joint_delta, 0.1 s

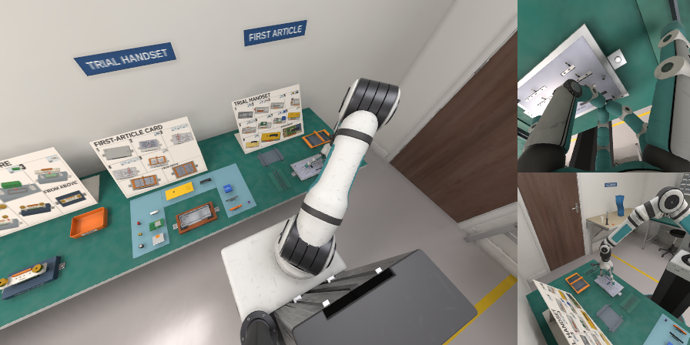R joints 52 44 96 2 42 124, 403 -430 35, -2 5 -100, -100 -6 1, 3, tips 0 -9 132, 105 -35 135, 7 8 133, -6 7 133, -105 -35 135. Torso joints 681. Base. Camera 8 154 817, 52 -24 -82, -41 -91 0

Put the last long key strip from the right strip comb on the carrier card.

R480483547501471502497t500501499i500500500m497498498r502499499l500500500
